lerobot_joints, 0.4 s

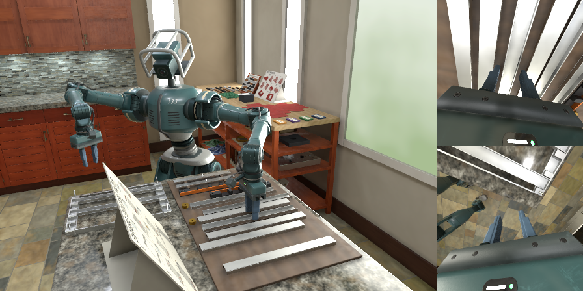R joints 112 23 -109 82 -68 83 -25, 511 -96 1047, 0 0 -100, 98 -18 0, 36. L joints 99 68 -108 58 -81 83 -56, 475 584 950, 1 0 -100, -70 -71 0, 42. Torso joints 402. Base. Camera 1373 918 1524, -84 -42 -33, -44 90 -3
{"right_j1.pos": 112.1, "right_j2.pos": 22.5, "right_j3.pos": -108.8, "right_j4.pos": 82.1, "right_j5.pos": -68.1, "right_j6.pos": 83.4, "right_j7.pos": -24.5, "right_grip.pos": 33, "left_j1.pos": 98.7, "left_j2.pos": 67.6, "left_j3.pos": -108.4, "left_j4.pos": 57.7, "left_j5.pos": -81.3, "left_j6.pos": 82.8, "left_j7.pos": -55.8, "left_grip.pos": 38, "t1.pos": 402.3, "forward.pos": 0.0, "left.pos": 0.0, "turn_left.pos": 0.0}

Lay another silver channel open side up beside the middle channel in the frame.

{"right_j1.pos": 112.1, "right_j2.pos": 22.5, "right_j3.pos": -108.8, "right_j4.pos": 82.1, "right_j5.pos": -68.1, "right_j6.pos": 83.4, "right_j7.pos": -24.5, "right_grip.pos": 33, "left_j1.pos": 96.8, "left_j2.pos": 67.5, "left_j3.pos": -108.5, "left_j4.pos": 57.6, "left_j5.pos": -80.9, "left_j6.pos": 80.9, "left_j7.pos": -55.8, "left_grip.pos": 38, "t1.pos": 402.3, "forward.pos": -0.2, "left.pos": 0.1, "turn_left.pos": 0.0}
